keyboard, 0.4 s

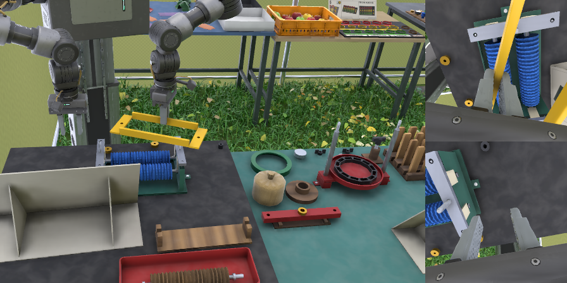R -395 760 1199, 0 100 0, -99 0 -17, 40. L -107 739 1270, 0 100 0, -23 0 -97, 9. Base. Camera 957, 4 54 84, 100 -7 0

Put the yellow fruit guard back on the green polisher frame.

L> a70 f22 s1 q19 x9
